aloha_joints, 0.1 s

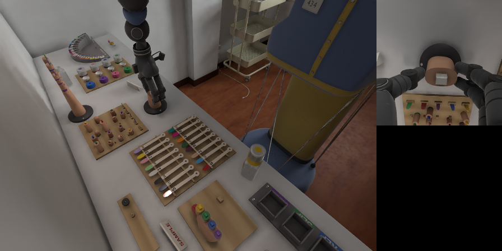R joints 116 48 -127 119 -66 6 61, 664 -300 849, 1 1 -100, -9 100 1, 52, tips 0 -37 176, 15 37 178, -15 38 178. Torso joints 614. Base. Camera 853 332 1365, -32 -58 -75, -85 53 -5
[2.017, 0.836, -2.215, 2.070, -1.160, 0.110, 1.072, 0.34, 0.000, -0.037, 0.176, 0.015, 0.037, 0.178, -0.015, 0.038, 0.178, 0.614, 0.000, 0.000, 0.000]

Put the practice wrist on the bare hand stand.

[2.045, 0.838, -2.206, 2.077, -1.180, 0.136, 1.077, 0.40, 0.000, -0.042, 0.176, 0.015, 0.042, 0.178, -0.015, 0.042, 0.178, 0.614, 0.000, 0.000, 0.000]
